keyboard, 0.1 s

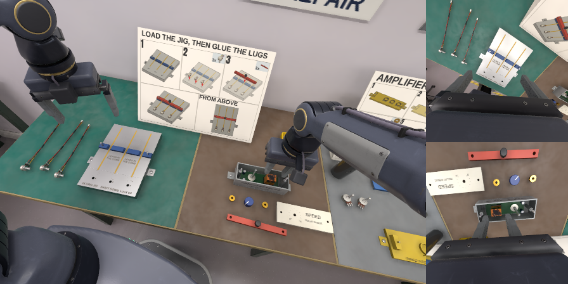R 220 486 240, 0 100 0, -98 0 18, 38. L -267 371 315, 0 100 0, 97 0 26, 110. Base. Camera 575, 7 83 56, 100 -8 0

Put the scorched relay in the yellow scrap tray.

R> f2
